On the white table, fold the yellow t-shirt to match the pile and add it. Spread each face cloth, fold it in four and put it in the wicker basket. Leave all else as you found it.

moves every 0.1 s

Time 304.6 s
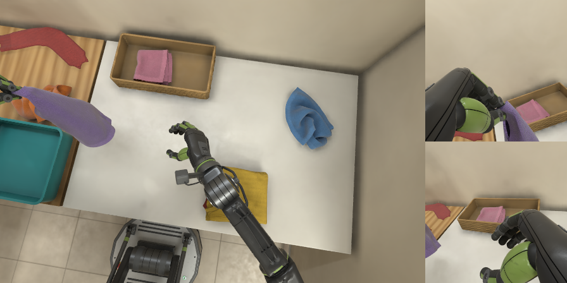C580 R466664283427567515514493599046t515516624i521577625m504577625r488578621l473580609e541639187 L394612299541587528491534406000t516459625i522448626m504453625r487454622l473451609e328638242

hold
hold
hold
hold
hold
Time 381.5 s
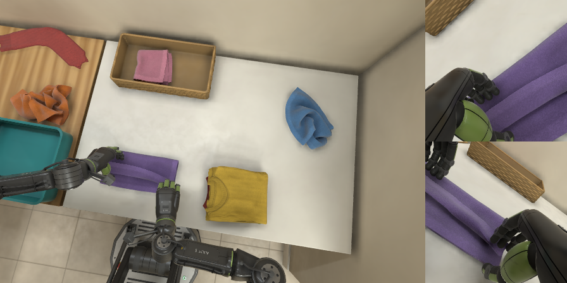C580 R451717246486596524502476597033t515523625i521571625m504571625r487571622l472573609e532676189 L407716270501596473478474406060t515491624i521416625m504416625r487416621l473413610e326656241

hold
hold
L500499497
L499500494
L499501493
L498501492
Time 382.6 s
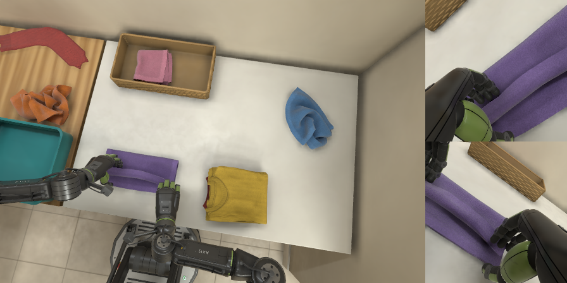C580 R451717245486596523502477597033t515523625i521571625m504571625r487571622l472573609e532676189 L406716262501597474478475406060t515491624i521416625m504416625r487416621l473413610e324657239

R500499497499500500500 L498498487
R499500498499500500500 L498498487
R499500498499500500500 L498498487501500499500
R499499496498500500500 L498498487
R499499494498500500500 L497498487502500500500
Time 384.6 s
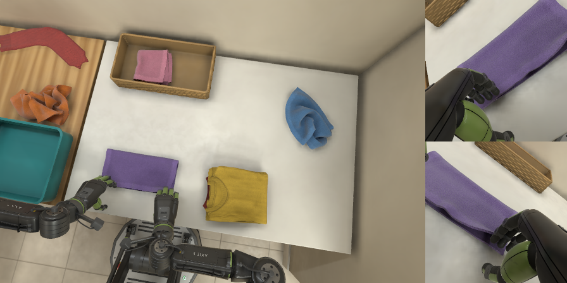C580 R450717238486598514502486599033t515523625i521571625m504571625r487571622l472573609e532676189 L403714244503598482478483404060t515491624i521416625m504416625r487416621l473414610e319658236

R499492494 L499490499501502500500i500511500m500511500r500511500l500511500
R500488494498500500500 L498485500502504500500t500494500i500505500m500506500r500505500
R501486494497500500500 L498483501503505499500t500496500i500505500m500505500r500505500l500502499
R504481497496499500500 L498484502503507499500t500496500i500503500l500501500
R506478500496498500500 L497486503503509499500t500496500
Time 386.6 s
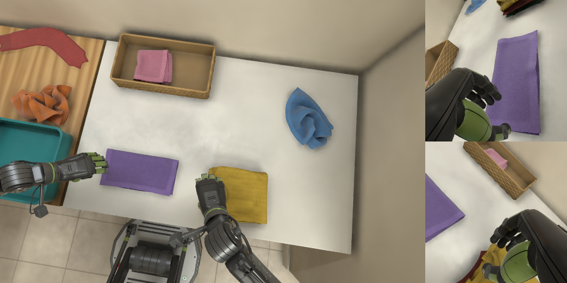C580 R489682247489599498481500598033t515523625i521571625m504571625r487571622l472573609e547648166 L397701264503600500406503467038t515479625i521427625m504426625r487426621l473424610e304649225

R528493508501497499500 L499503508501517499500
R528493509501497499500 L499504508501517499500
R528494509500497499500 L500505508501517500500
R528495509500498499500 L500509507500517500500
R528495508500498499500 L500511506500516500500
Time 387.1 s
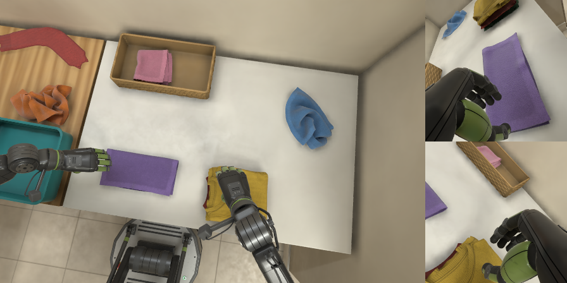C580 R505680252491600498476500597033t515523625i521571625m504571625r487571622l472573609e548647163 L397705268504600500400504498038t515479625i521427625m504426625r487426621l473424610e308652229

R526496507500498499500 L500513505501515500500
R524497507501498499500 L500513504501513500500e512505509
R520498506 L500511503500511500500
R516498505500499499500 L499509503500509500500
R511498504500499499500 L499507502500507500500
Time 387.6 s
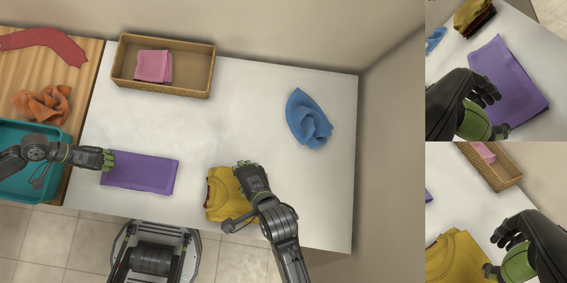C580 R516679256493600498473500596033t515523625i521571625m504571625r487571622l472573609e548647163 L397712270503600499402504519038t515479625i521427625m504426625r487426621l473424610e313656233

R508498503 L499505501500505500500
R504498501 L500502500500503500500
hold
hold
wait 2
L498500499
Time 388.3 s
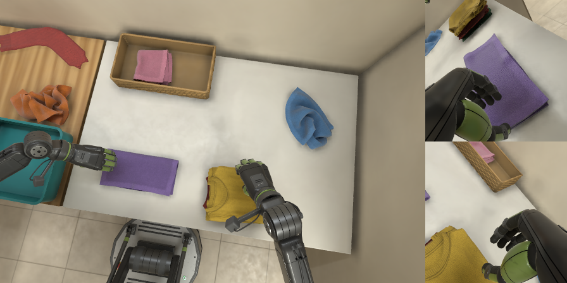C580 R518679257493600498473500596033t515523625i521571625m504571625r487571622l472573609e548647163 L397713271503600499403503523038t515479625i521427625m504426625r487426621l473424610e315657234

R498499499
hold
hold
hold
L500502500
L501506499
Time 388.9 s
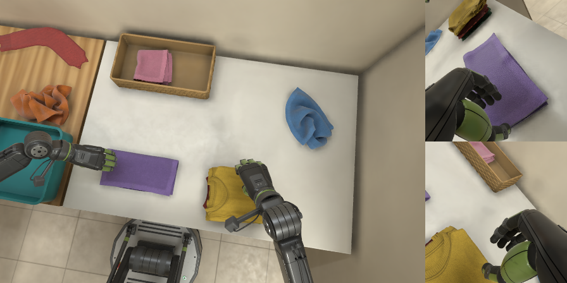C580 R518679257493600498473500596033t515523625i521571625m504571625r487571622l472573609e548647163 L397714271503600499403503523038t515479625i521427625m504426625r487426621l473424610e315657234

L502509498
L502509498
L502507499
L502506499
L501505499
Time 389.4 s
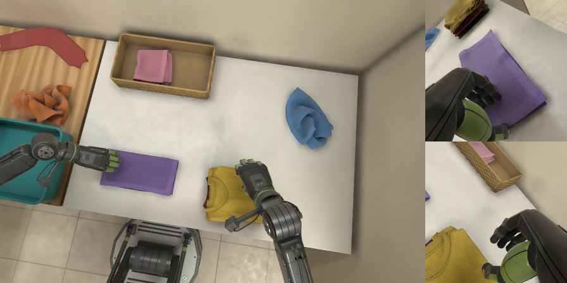C580 R518679257493600498473500596033t515523625i521571625m504571625r487571622l472573609e548647163 L398718270503600499403503523038t515479625i521427625m504426625r487426621l473424610e316659234

L500503499
hold
L499500499
L499501499
hold
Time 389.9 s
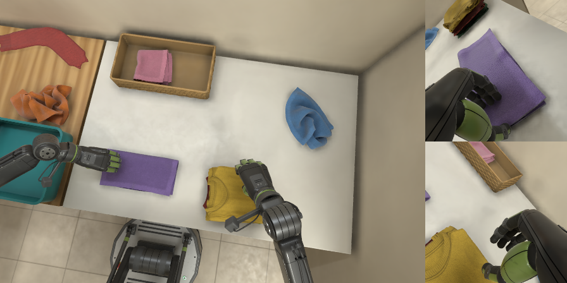C580 R518679257493600498473500596033t515523625i521571625m504571625r487571622l472573609e548647163 L398719270503600499403503523038t515479625i521427625m504427625r487426621l473424610e316660234

L499501499
hold
L499501499
L499501499
Li500500501
L500501499t501501500
hold
L499501499m500500501
hold
L499501499t500495500i500507500m500504501r500505500l500503500
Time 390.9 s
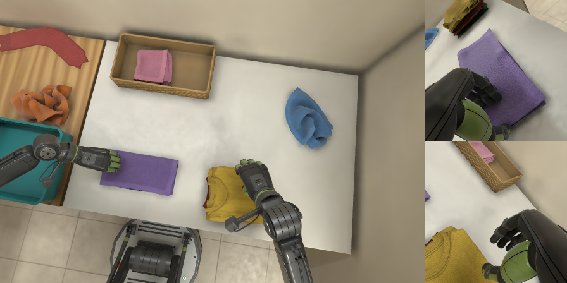C580 R518679257493600498473500596033t515523625i521571625m504571625r487571622l472573609e548647163 L399720270503600499403504523037t515480624i521428626m504427626r487426621l473424610e316660234

L500502499m500505500
L501502499t500495500i500508499m500506499r500505500l500504500
L501502499t500495500i500508499m500506500r500505500l500504500
L501502499i500507499m500505500r500505500l500504500
Lt500495500i500506500m500505500r500505500l500505500
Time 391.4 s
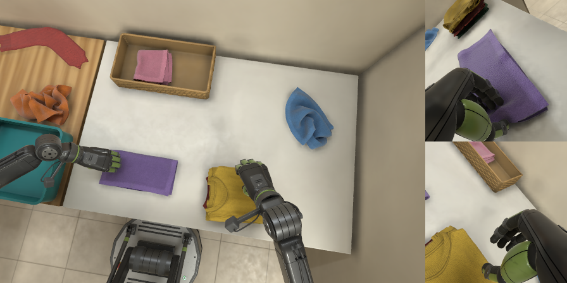C580 R518679257493600498473500596033t515523625i521571625m504571625r487571622l472573609e548647163 L400720270504600499403504523021t515473625i521438625m504436625r487435621l473430610e317660234

L500502499t500495500i500506500m500505500r500505500l500505500
L500502499t500495500i500506500m500505500r500505500l500505500
L501502499t500494499i500507499m500505500r500505500l500506500
Lt500494499i500507499m500505500r500505500l500506500
L500502499t500494499i500507499m500505500r500505500l500506500
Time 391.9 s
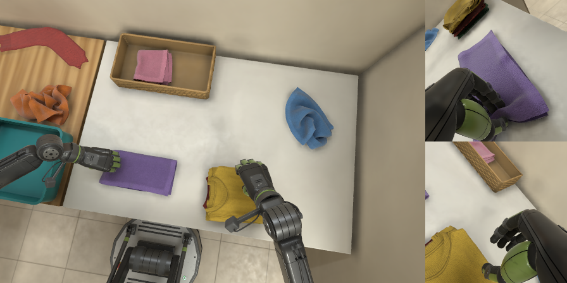C580 R518679257493600498473500596033t515523625i521571625m504571625r487571622l472573609e548647163 L401720270504600499403504523011t515469625i521444626m504443625r487443622l473439610e318661235

L500502499t500494500i500504500m500505500r500505500l500506500
L501503499t500499499i500501499m500505500r500505500l500506500
L501502499t500498499m500505500r500505500l500506500
Lm500506500r500506500l500506499
Lm500506499r500505500l500505499
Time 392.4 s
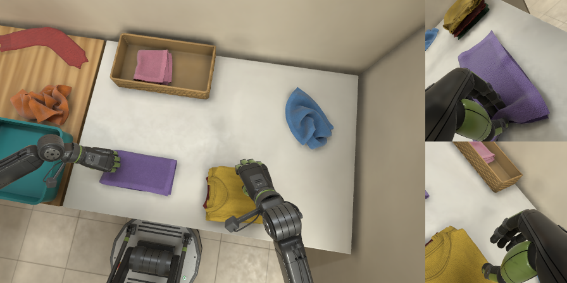C580 R518679257493600498473500596033t515523625i521571625m504571625r487571622l472573609e548647163 L402719270503600499403504523009t515471625i521446625m504448626r487450622l473449609e318661235

L499502499t501487497i500504499m500503498l500502500
Lt503468487i499514494m501507495l500501500
Lt506453475i498522489m501512493
Lt507451471i498524487m501514492
hold
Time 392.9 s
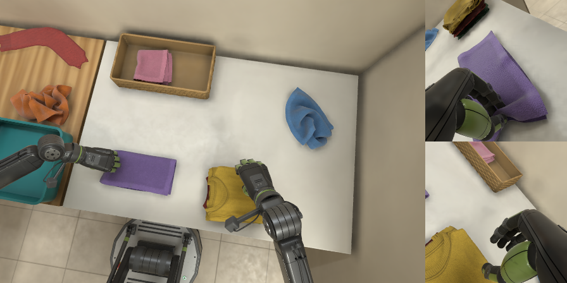C580 R518679257493600498473500596033t515523625i521571625m504571625r487571622l472573609e548647163 L402720270503600499403504523002t515465624i521447625m504448625r487452622l473451609e318661235

Li498526486m501515492
Lt507453471i498527486m502516492
hold
L499502499t507453470i498528485m501517491
Lt507452470i497528485m502517491
L499501499
L500499499i497528485
L501496499500500501500t507451469m501517491
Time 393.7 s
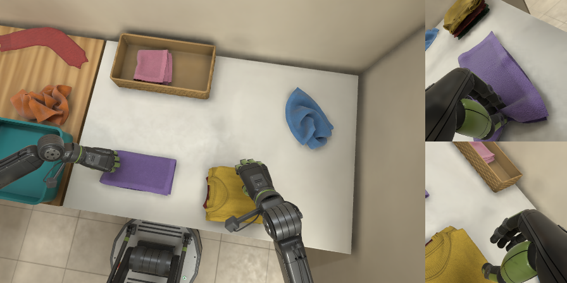C580 R518679257493600498473500596033t515523625i521571625m504571625r487571622l472573609e548647163 L402719270503600499403503523001t516465624i521448626m504450626r487452622l473451609e318660235

L502492498501500502500i497528485
L504488498501500502500
L506485498501500502500
L508483498501500503500i497528484m501517490
L509482498501499504500t507451469i497529484
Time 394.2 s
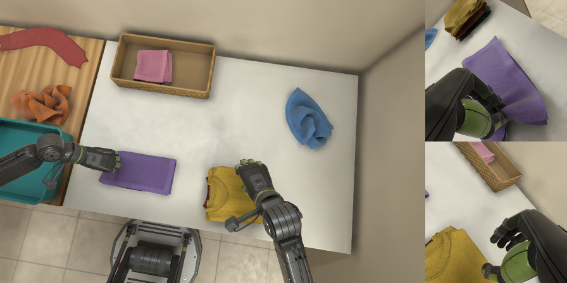C580 R518679257493600498473500596033t515523625i521571625m504571625r487571622l472573609e548647163 L405713269499600500403499523001t516464624i521448626m504450626r487452622l473451609e320657237

L511481498501499504500
L512480497501500504500
L513481497501500505500
L514483497501500506500
L515484497502499506500
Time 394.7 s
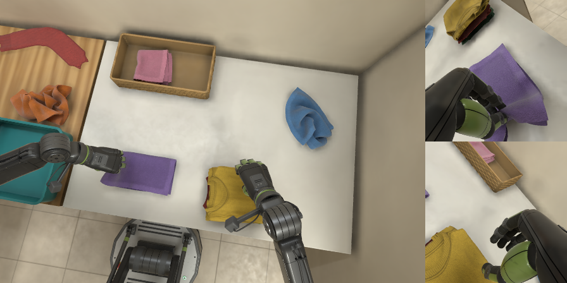C580 R518679257493600498473500596033t515523625i521571625m504571625r487571622l472573609e548647163 L412703268489599502403488522001t516464624i521448626m504450626r487452622l473451609e327651242

L516485497502499506500e520483510
Re500498502 L518487496502500507500
L520488496502500508500
L521489495502500508500
L520493496502499508500
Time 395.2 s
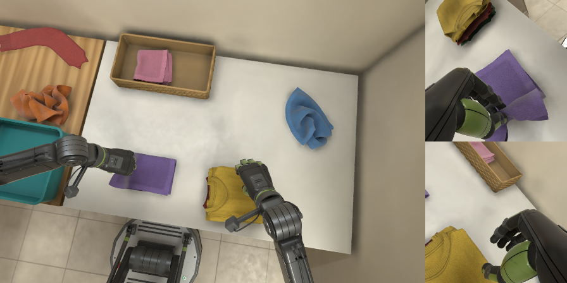C580 R518679257493600498473500596033t515523625i521571625m504571625r487571622l472573609e548647163 L423697267475597505406475521000t516464624i521448626m504450626r487452622l473451609e340643247

L521497495502499508500
L521501496502500508500
L522504495502500509500
L521505495502499509500
L520507495502499508500
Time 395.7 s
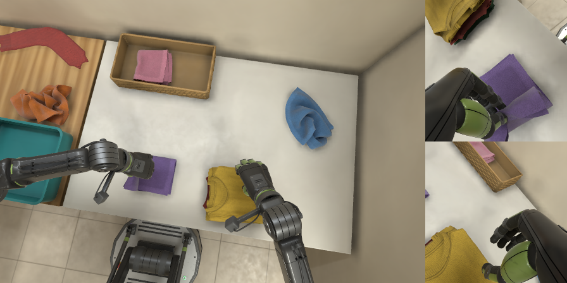C580 R518679257493600498473500596033t515523625i521571625m504571625r487571622l472573609e548647163 L433698265461592508410460519000t516464624i521448626m504450626r487452622l473451609e358640250

L519509496502500507500
L517511496502500506500
L515514497502500506500
L514516497502500506500
L513517496501500505500e527506496
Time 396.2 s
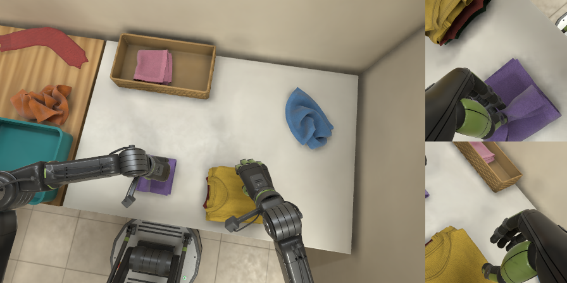C580 R518679257493600498473500596033t515523625i521571625m504571625r487571622l472573609e548647163 L443706263449585510416448517000t516464624i521448626m504450626r487452622l473451609e374642249

L511516497501500504500e523506496
L508515498501500503500e520510496
L506514497501499503500e515514496
L505510498501499502500e511513496
L504507499501500501500e510511497
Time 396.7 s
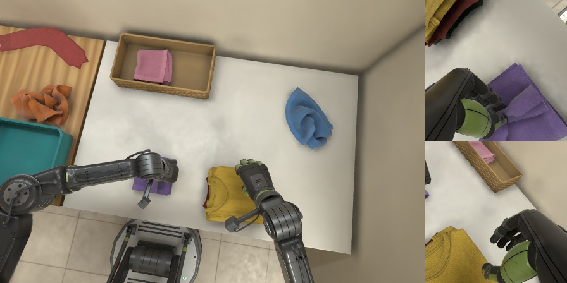C580 R518679257493600498473500596033t515523625i521571625m504571625r487571622l472573609e548646163 L447713263445583510419444516000t516464624i521448626m504450626r487452622l473451609e383647247

L502506499e508510498
L500505498500500501500e504510498
Le504504499
hold
hold
R499498500
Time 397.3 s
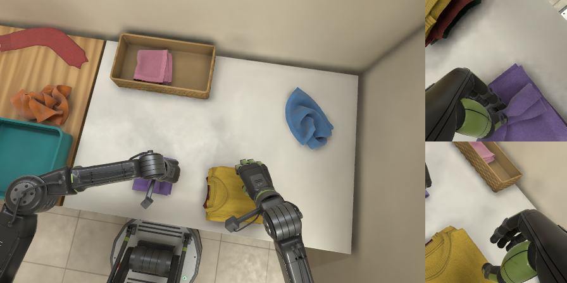C580 R518679257493600498473500596033t515523625i521571625m504571625r487571622l472573609e548647163 L448715263444582511420443516000t516464624i521448626m504450626r487452622l473451609e384650246

L500499499
L502499499
L504499498e506507497
L504499498e506509497
L504499498e507506497
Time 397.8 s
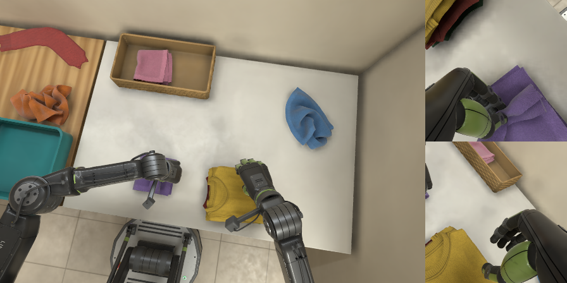C580 R518678257493600498473500596033t515523625i521571625m504571625r487571622l472573609e548647163 L449715262444582511419443516000t516464624i521448626m504450626r487452622l473451609e385652245

L504499499
L503498499
hold
L499499499
hold
hold
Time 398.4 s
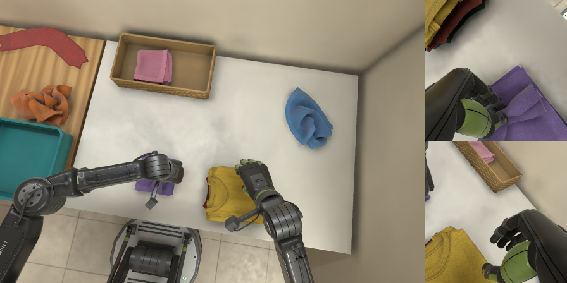C580 R518679257493600498473500596033t515523625i521571625m504571625r487571622l472573609e548647163 L451715262444582511420443516000t516464624i521448626m504450626r487452622l473451609e387653245

L498499499500500497500t506455474i497525487m501513492r500498500l499498501
L498499499499500495500t502476489i499508495m500499497r500491500l498493501
L498498500499500494500t500504498i500485500m500488498r499481500l498482501
L498498499499500494500t499515500i500480500m500483500r500478501l500480500
L498499499499500494500t498519501i499482499m500481499r501486500l501486499
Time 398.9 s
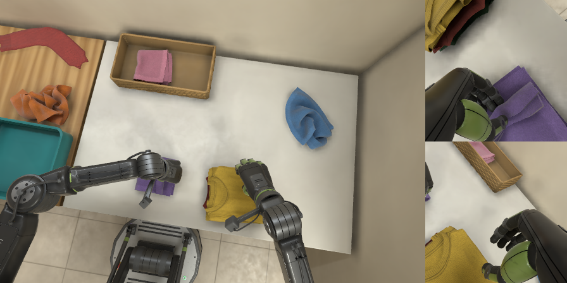C580 R518679257493600498473500596033t515523625i521571625m504571625r487571622l472573609e548647163 L451715262452587510415451517023t516472624i521432626m504436625r487432623l471432610e382654246

L498499499498500493500t499514501i499490499r501492499l501492499
L497499500498500493500t500504501i500498500m500495500l501495499
L497499500499500494500t500499500
L500499499499500493500
L502499498498500491500t500499500
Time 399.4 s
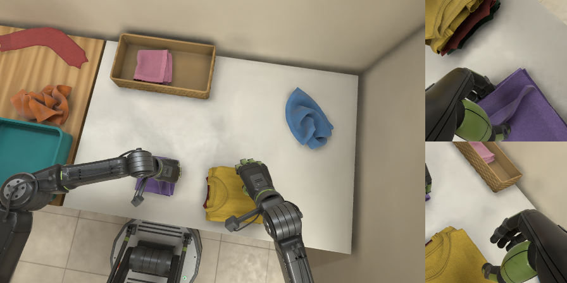C580 R518679257493600498473500596033t515523625i521571625m504571625r487571622l472573609e548647163 L451716262463593507409463518037t515479624i521427626m504427625r488427621l473425609e375656247

L502499498498500490500
L502499499498500491500
L502499499498500491500
L503499499498500491500
L504499499499500493500
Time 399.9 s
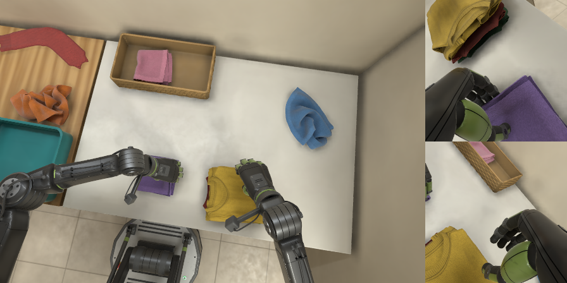C580 R518679257493600498473500596033t515523625i521571625m504571625r487571622l472573609e548647163 L453716262479598504404479519036t515479624i521427626m504427625r488427621l473425609e369661247

L506498498500500496500
L508498497500500497500
L508498497499500497500
L507498498499500497500
L507499498
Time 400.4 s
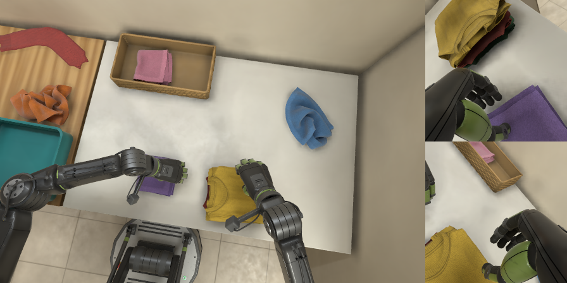C580 R518679257493600498473500596033t515523625i521571625m504571625r487571622l472573609e548647163 L458716261485599503403485519036t515479624i521427626m504427625r488427621l473425609e370663247

L508499498500500497500
L508498498500500497500
L508498498500500497500
L507498498499500497500
L504499499
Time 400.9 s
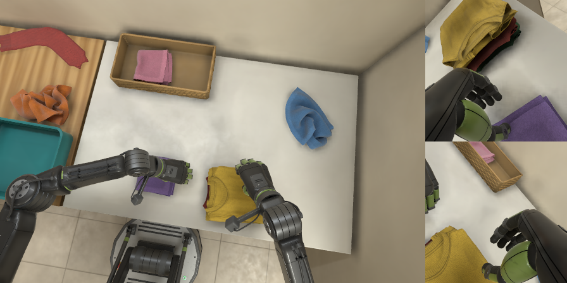C580 R518679257493600498473500596033t515523625i521571625m504571625r487571622l472573609e548647163 L463715260490599502402489519036t515479624i521427626m504427625r488427621l473425609e372664246

hold
hold
hold
L499495499500500499500t500511500i500489500m500489500r500489500l500492500
L498490499500500498500e498494502
L498486500500500498500
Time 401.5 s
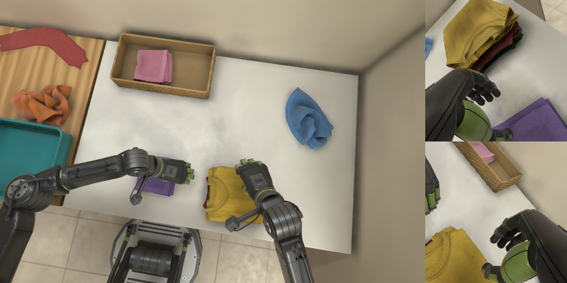C580 R518679257493600498473500596033t515523625i521571625m504571625r487571622l472573609e548647163 L463714260491600502402491519052t515486625i521419626m504419625r488419621l473419609e372663246

L497484501500500497500l500497500
L492484501499500496500l500497500
L486485501499500496500l500497500
L480487502499499497500
L478491502499500497500
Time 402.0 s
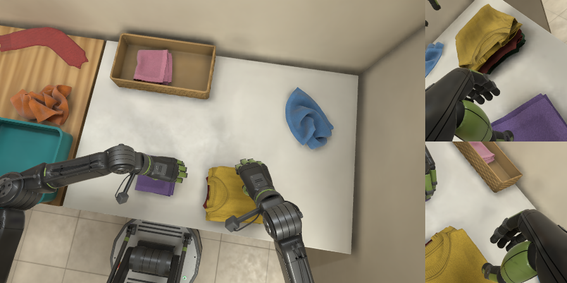C580 R518679257493600498473500596033t515523625i521571625m504571625r487571622l472573609e548647163 L458706261497600501402497519058t515490624i521417626m504416625r488416621l473414609e364662248

L477496502
L477500502500500499500
L479502502500500499500
L481504502
L485507501499500499500
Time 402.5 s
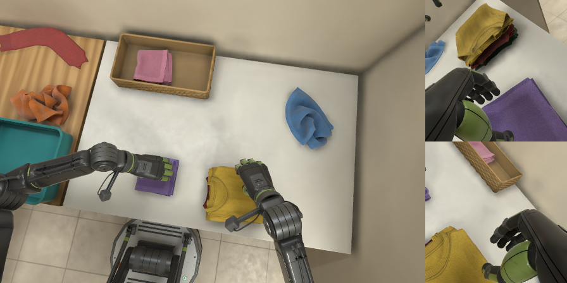C580 R518679257493600498473500596033t515523625i521571625m504571625r487571622l472573609e548647163 L447707263500600500402500519058t515490624i521417626m504416625r488416621l473414609e353664247

L489511501e491504498
L493511500500500499500
L496509500
L498505499500500499500
hold
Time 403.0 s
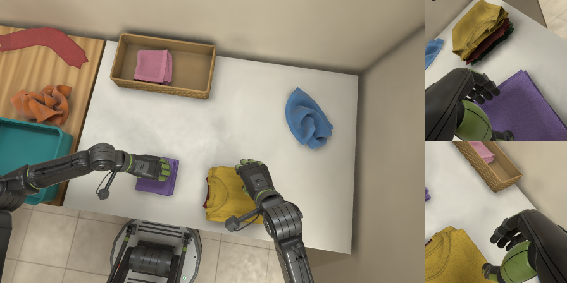C580 R518679257493600498473500596033t515523625i521571625m504571625r487571622l472573609e548647163 L444712263502600499402502519058t515490624i521417626m504416625r488416621l473414609e350666246

hold
hold
L499501499
L498505499
L498509499
L499510500
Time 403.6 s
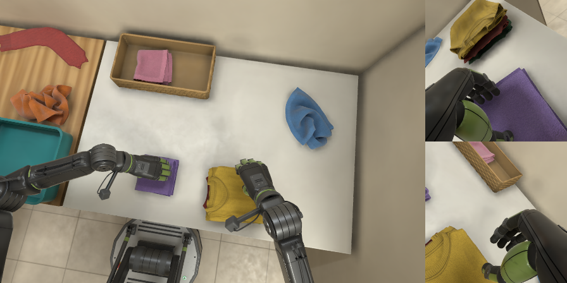C580 R518679257493600498473500596033t515523625i521571625m504571625r487571622l472573609e548647163 L444715263502600499402502519058t515490624i521417626m504416625r488416621l473414609e349667245

L499510500
L499510499
L499508499
hold
L498501499
hold
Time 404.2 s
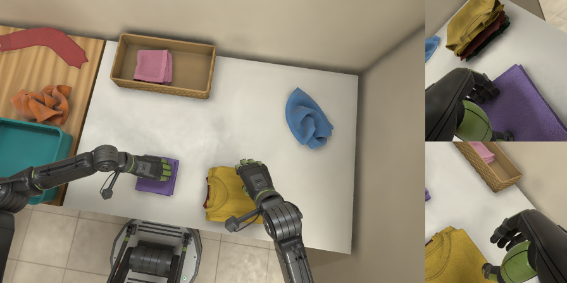C580 R518678257493600498473500596033t515523625i521571625m504571625r487571622l472573609e548647163 L444718263502600500402502519059t515490624i521416626m504417625r488416621l473414609e350670244

L499502499
Li500501500
Lt500499500
L498502499
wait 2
L499503499
hold
Lr500500501
L498502499i500500499
Lm500500501
Lt500495500i500505500m500505500r500505500l500506500
Li500506501
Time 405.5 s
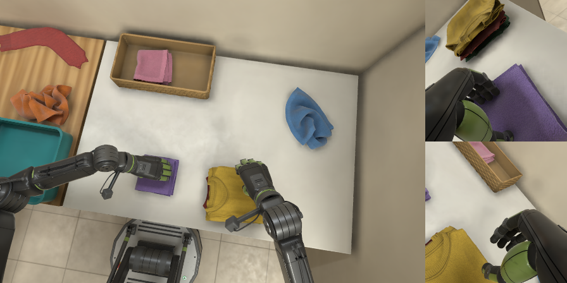C580 R518679257493600498473500596033t515523625i521571625m504571625r487571622l472573609e548647163 L444718263502600500402502519057t515490624i521417625m504417625r488417622l473415609e350670244

Lt500495500m500505500r500505499l500506500
Lt500495500i500505500m500505500r500505500l500506500
Li500505500m500505500r500505500l500506500
Lt501500500i500505500m500505500r500505500l500506500
L498503499t500501500i500505500m500505500r500505500l500505500
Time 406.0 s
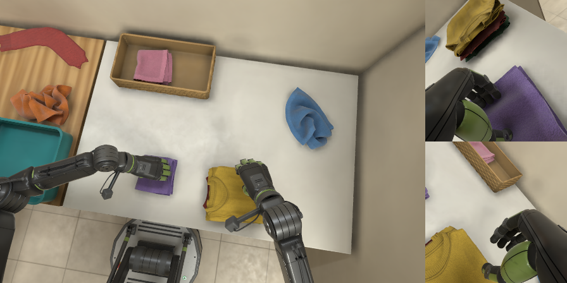C580 R518679257493600498473500596033t515523625i521571625m504571625r487571622l472573609e548647163 L444718263502600500402502519048t515487624i521424626m504425625r488425622l473426609e350670244

Li500506500m500505500r500505500l500505500
Li500506500m500505500r500505500l500505500
Li500506500m500505500r500506500l500505500
Li500507500m500505500r500506500l500505500
Li500507499m500505500r500506500l500505500
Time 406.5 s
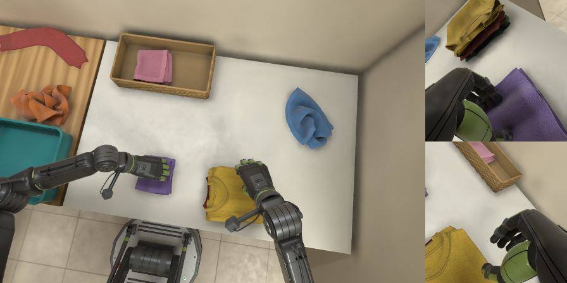C580 R518679257493600498473500596033t515523625i521571625m504571625r487571622l472573609e548647163 L444718263502600500402502519042t515488624i521430626m504431625r488432622l473433609e350670244

Li500507499m500505500r500506500l500504500
Li500507499m500505500r500506500l500504500
Li500505500m500504500r500506500l500504500
Li500505500m500504500r500506499l500504500
Li500505500m500504500r500507499l500504500
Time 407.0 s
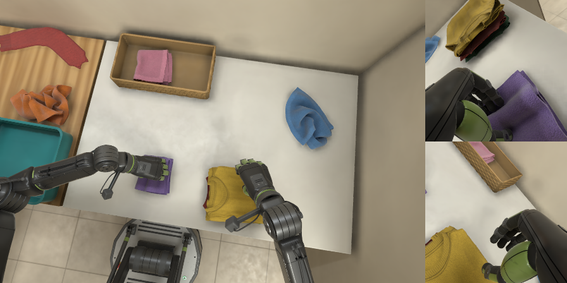C580 R518679257493600498473500596033t515523625i521571625m504571625r487571622l472573609e548647163 L444718263502600500402502519034t515488624i521438626m504439625r487441622l473440609e350670244

Li500506499m500504500r500506499l500504500
Li500507499m500504500r500505500l500504500
Li500506500m500504500r500505500l500505500
Li500505500m500504500r500505500l500505500
Li500507499m500505500r500505500l500505500
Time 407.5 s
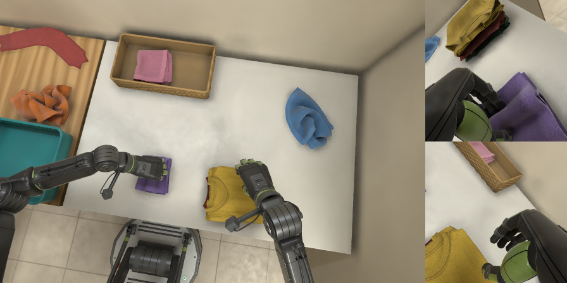C580 R518679257493600498473500596033t515523625i521571625m504571625r487571622l472573609e548647163 L444718263502600500402502519030t515488624i521444626m504443625r487448622l473447609e350670244

Li500508499m500505500
Lm500505500l500502500
Li499506499m500505500
Lm500506500
Lt501480498i499506498m500503498
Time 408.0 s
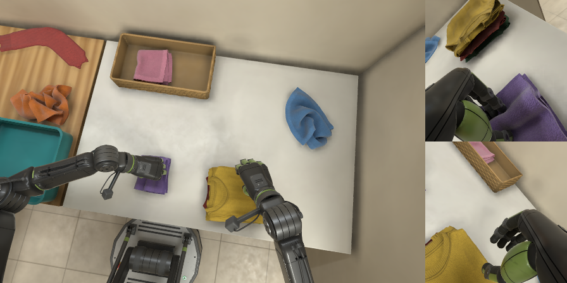C580 R518679257493600498473500596033t515523625i521571625m504571625r487571622l472573609e548647163 L444718263502600500402502519025t514490624i521451625m504449626r487452622l473451609e350670244

L498502500t503460491i498515493m501508495
Lt506444480i497523487m502513492
L498503499t507445475i496527484m502515492
Lt507446474m502516492
L499502499t507447473
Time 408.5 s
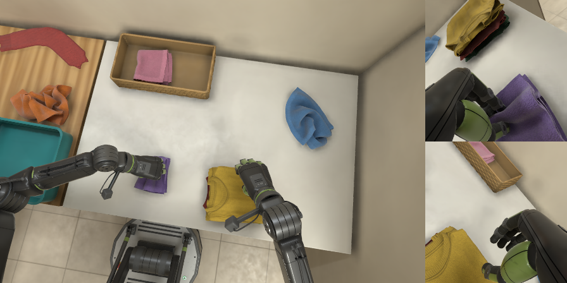C580 R518678257493600498473500596033t515523625i521571625m504571625r487571622l472573609e548647163 L444718263502600500402502519010t515477624i521452625m503452625r487452622l473451609e350670244

Lt507446473
Lt507446472
hold
hold
hold
hold
hold
L499502498
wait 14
L499496499
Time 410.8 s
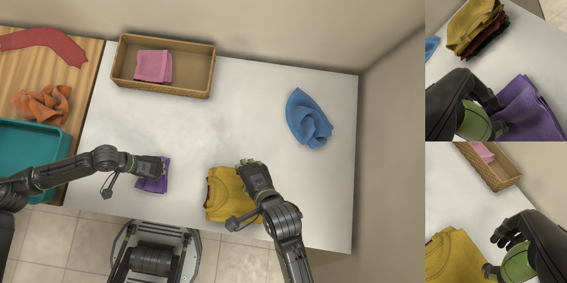C580 R518679257493600498473500596033t515523625i521571625m504571625r487571622l472573609e548647163 L444718263502600500402502519010t515476624i521451625m504452626r487452622l473451609e350670245

L499490499
L499487499
L498485499
L498484499
L499484499
